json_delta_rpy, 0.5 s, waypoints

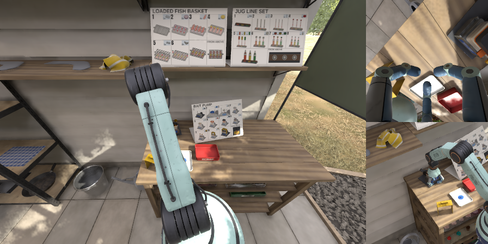R 124 -497 142, 1 0 -100, -93 -36 -1, 29, tips 0 -23 133, 20 11 133, -20 11 133. Base. Head -90 38. Camera -26 124 718, 0 -79 -61, -100 0 0

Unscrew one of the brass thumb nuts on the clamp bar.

{"arm": {"position": {"x": -13.5, "y": -91.2, "z": 3.7}, "rotation": {"roll": -0.2, "pitch": 0.3, "yaw": -55.0}, "thumb": {"thumb_x": 0.0, "thumb_y": 0.1, "thumb_z": 0.1}, "index": {"index_x": -0.3, "index_y": -0.3, "index_z": 0.3}, "middle": {"middle_x": -0.3, "middle_y": 0.1, "middle_z": 0.1}}, "base": {"forward": 0.1, "left": -0.3, "turn_left": 0.0}}
